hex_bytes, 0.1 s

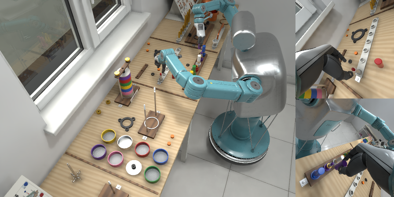R 299 1027 1337, 0 100 0, -2 0 -100, 8, tips 15 31 124, 16 63 125, 7 45 63. L 24 1070 1150, 0 100 0, 50 0 -87, 25, tips 15 -19 124, 15 -74 125, 6 -44 74. Base. Camera 1177, -4 76 64, 100 5 0

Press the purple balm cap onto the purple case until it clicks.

83082D8197FC809732FFF800800800800800800800800800800800800800800800BE2800800800800800800800800800800800800
